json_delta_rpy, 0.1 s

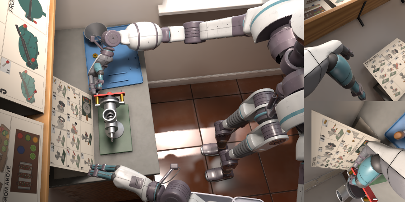R 769 -148 1055, -2 100 0, 59 1 -81, 19, tips 22 31 153, 22 86 155, 9 54 93. L 694 302 1216, 60 -22 -77, -72 26 -64, 119, tips 21 14 152, 30 -130 154, 6 -130 154. Base. Camera 571 515 2225, -4 -44 -90, -100 8 0

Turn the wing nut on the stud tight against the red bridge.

{"right": {"position": {"x": 0.0, "y": -10.1, "z": 0.1}, "rotation": {"roll": -0.7, "pitch": -0.7, "yaw": 0.1}, "grip": 0.26}}
